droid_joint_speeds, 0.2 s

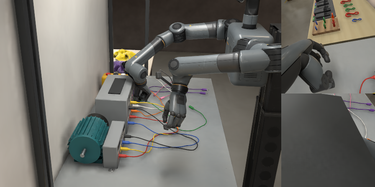R joints 83 26 -99 59 -91 86 4, 579 -78 37, 34 6 -94, -60 -75 -27, 0, tips 9 41 104, 25 56 109, 6 45 63, -14 43 57. L joints 103 121 -113 123 -115 82 -41, 410 470 203, 37 -5 -93, 29 -94 17, 10, tips 17 -28 108, 26 -65 109, 6 -44 75, -13 -41 67. Torso joints 728. Base. Camera 389 1640 847, 9 -91 -40, -99 -11 1

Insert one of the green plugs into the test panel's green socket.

[0.01, 0.05, -0.01, 0.11, -0.02, -0.02, -0.03, 1.00, 0.003, 0.006, -0.005, 0.000, -0.006, -0.004, 0.000, 0.000, 0.000, 0.000, 0.000, 0.000, 0.00, 0.01, 0.00, 0.01, 0.00, 0.00, 0.00, 0.89, 0.000, 0.000, 0.000, 0.000, 0.000, 0.000, 0.000, 0.000, 0.000, 0.000, 0.000, 0.000, 0.000, 0.000, 0.000, 0.00]
